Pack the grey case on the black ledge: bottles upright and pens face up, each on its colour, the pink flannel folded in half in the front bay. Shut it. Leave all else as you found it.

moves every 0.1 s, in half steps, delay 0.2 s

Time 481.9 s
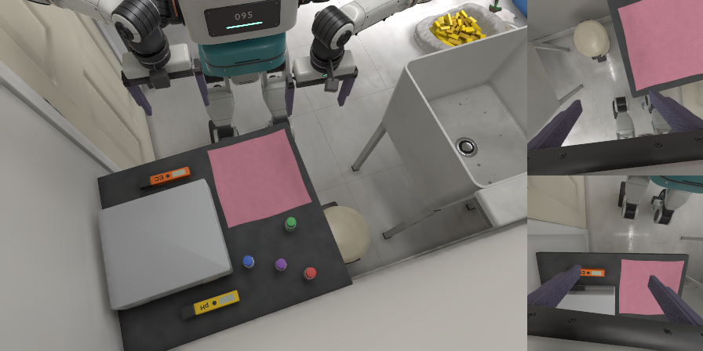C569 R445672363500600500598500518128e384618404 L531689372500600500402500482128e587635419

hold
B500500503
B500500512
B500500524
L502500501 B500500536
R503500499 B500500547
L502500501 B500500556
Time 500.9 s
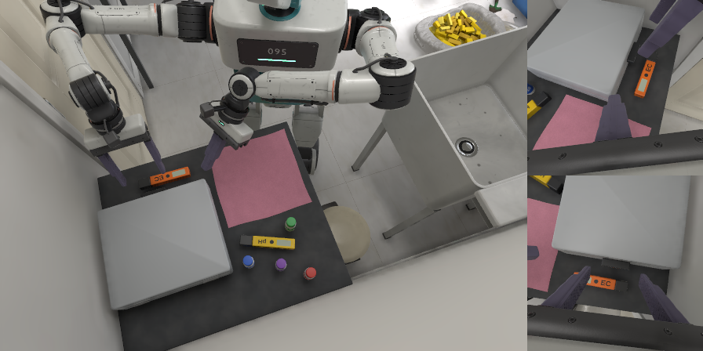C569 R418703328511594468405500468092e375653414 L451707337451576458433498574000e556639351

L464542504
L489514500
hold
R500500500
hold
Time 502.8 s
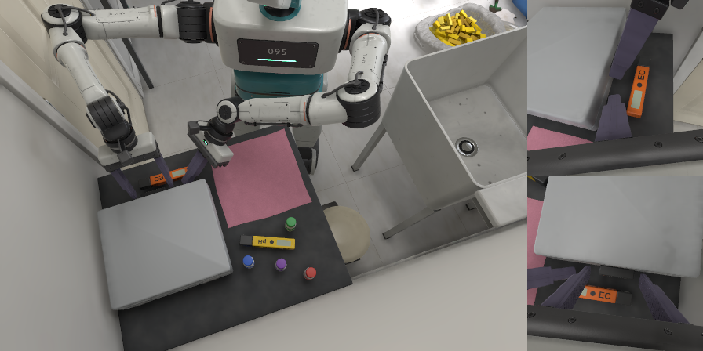C569 R420718323511594468405500469092e375656410 L439724331444571457439500579000e547652348

hold
hold
R498500499500500500463
hold
R500500500
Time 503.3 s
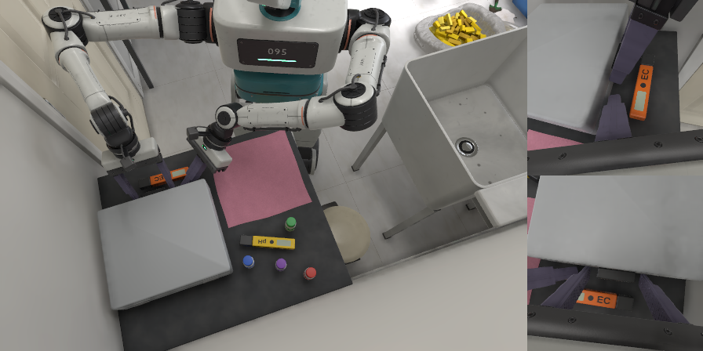C569 R420720322511594468405500469092e375656409 L439726330444571457439500579000e546652348

hold
hold
hold
R502498501 L503500499
R505498504 L507500492
R509496505500498500500 L513500488
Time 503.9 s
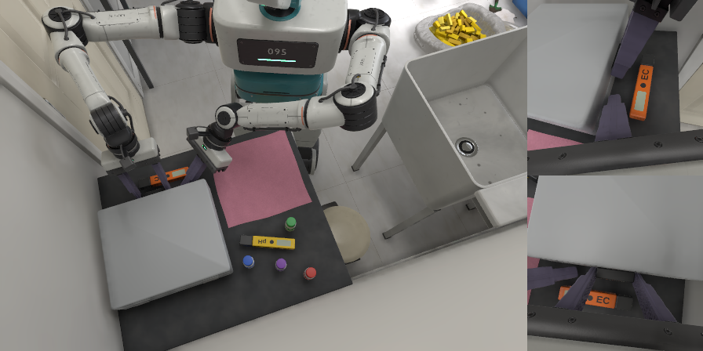C569 R420720322511594468405500469070e375656409 L439726330444571457439500579000e547652348

R507496509500496500500 L511500487
R503496510500494500500 L510500480
R501490509
R502482507e500492506
R502474507e502486505
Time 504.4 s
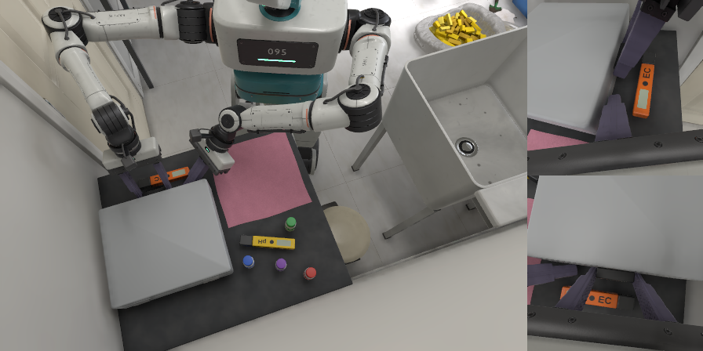C569 R420720323510594467405500470070e375656409 L440726329443571459440499580000e549652347

R502470507
R502480507 L508500479
R502480507
hold
R502494507
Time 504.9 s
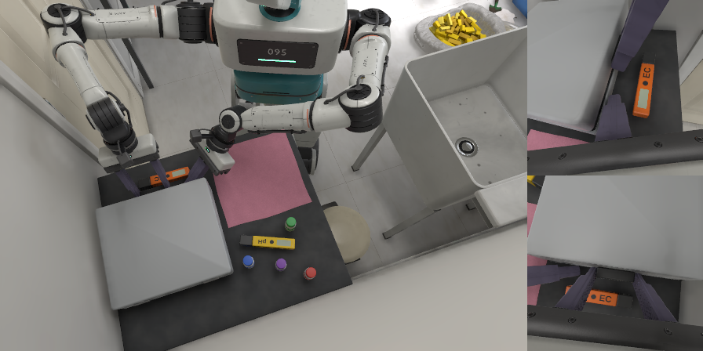C569 R421714322511594467405501470070e376654409 L440726329443571459441499580000e549652347

hold
hold
R505456493494496500500 L502500494
R510416480486498497500 L500494511
R514398469482498497500 L514462531
R516404463482498496500 L531432543500494500500
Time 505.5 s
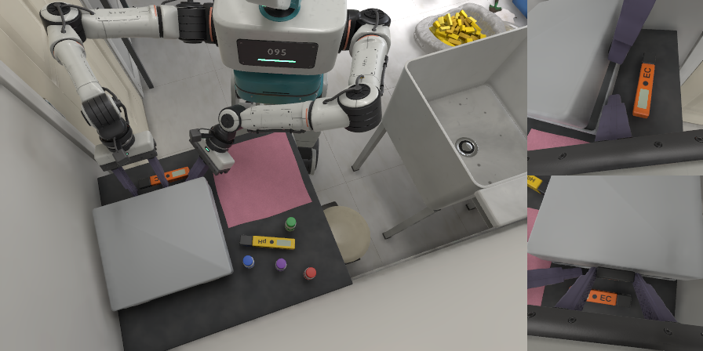C569 R421707321512593466404501470070e376653409 L440726329444571457439500579000e549652347

R517408455481498495500e512472492 L544438531509476505500e520450514
R519412449479498494500e516470487 L549464518518454509500
R522416442481498495500e518474481 L554480509522442510500
R523420438481498493500e522472474 L559490507524436511500
R525426433481498493500 L564494505523436513500
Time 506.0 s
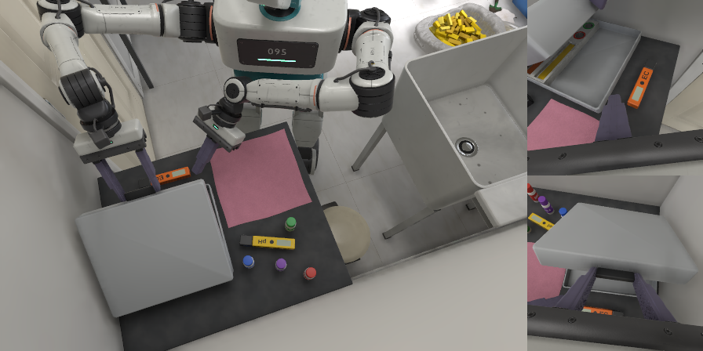C569 R425681308515586451404500470070e381643405 L452713337454573449419488557000e552642350

R526430429481496495500 L564496505523436513500
R529436423481498495500 L567498504525436514500
R528442419481498495500 L566498505526436512500
R530448413481498495500 L568498506524436511500
R531454411481498493500 L566498507523436513500
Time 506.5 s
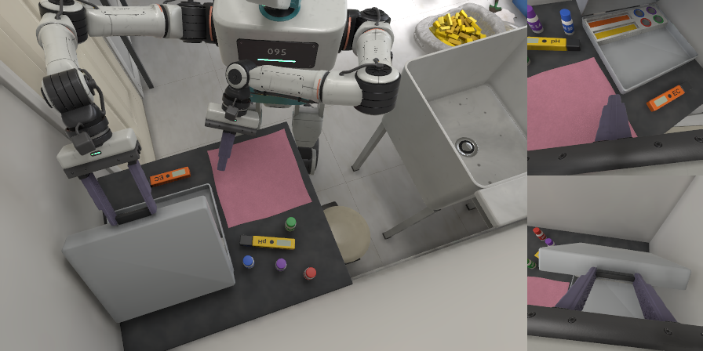C569 R431665290518578440404500470070e388638396 L469712338475580446404472501000e554641351

R532462409481498493500 L565498509523436513500
R532468407479498492500e546498451 L564498511524436511500
R531478405479498492500 L564496511526436512500
R532484403479500494500 L562496510525436514500
R530494402479500494500 L562498510523436513500
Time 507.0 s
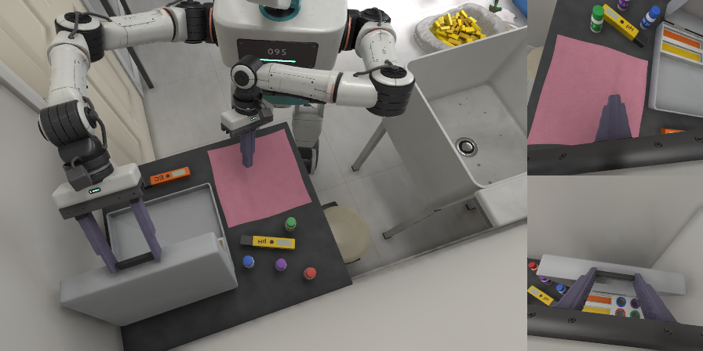C569 R440655263523567429405500469070e404635378 L489711341498591459431469435000e563641349

R528500408481500493500 L557498513522442510500
R517500442487502495500 L533498508513464505500
L510500502
R498492499494500498500
L500500500500502500500
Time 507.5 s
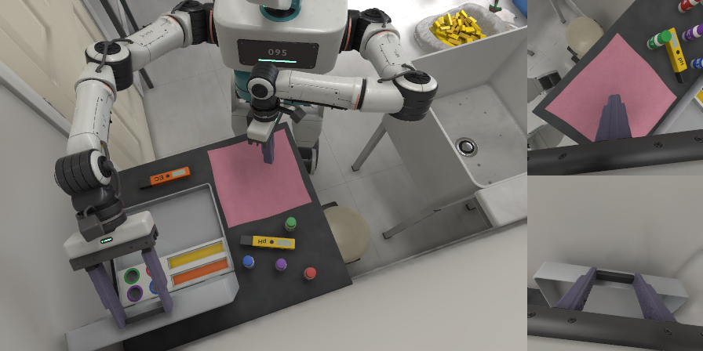C569 R446656245525559423405500469070e417640367 L500710342504596474466477409000e571643348

hold
hold
hold
R499494502
L499498502
